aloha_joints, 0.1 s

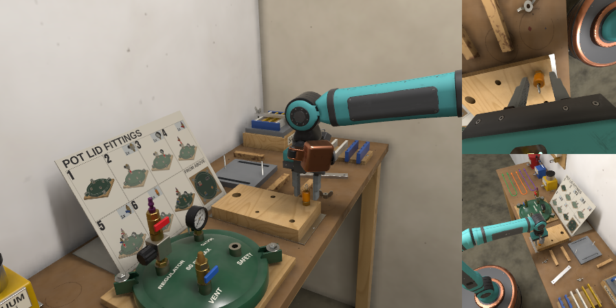R joints -26 -9 109 0 79 -88, 515 220 954, 0 0 -100, -92 -40 0, 42. Camera -115 829 1429, 79 -48 -37, -55 -83 -8
[-0.452, -0.153, 1.906, -0.002, 1.385, -1.531, 0.38]

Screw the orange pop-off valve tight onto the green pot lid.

[-0.452, -0.151, 1.915, -0.001, 1.373, -1.531, 0.38]
